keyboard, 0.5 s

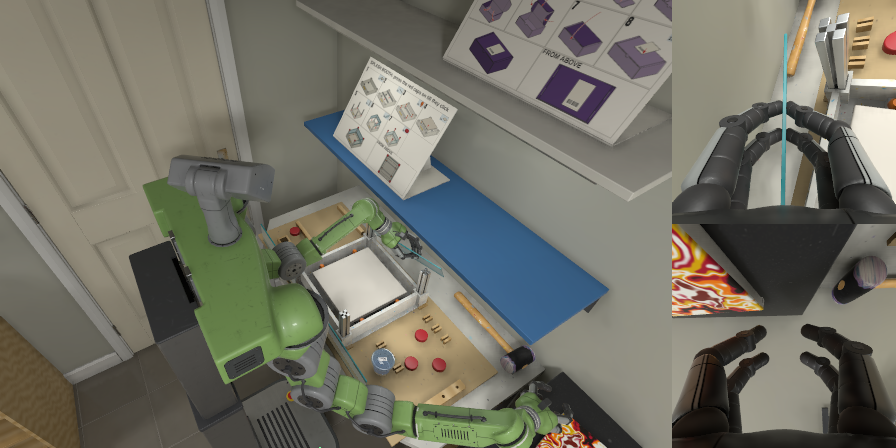R 571 1081 426, 74 50 45, -52 0 85, 37, tips 18 -27 146, 18 27 146, -18 27 146, -18 -27 147. L 279 1076 946, 72 67 -17, -60 48 -64, 0, tips 18 7 146, 18 -6 146, -18 -6 146, -18 7 146. Base. Camera 1240, 0 70 71, 100 0 0

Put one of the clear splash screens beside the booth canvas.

L> d2 r3 w13 k1 q16 j1
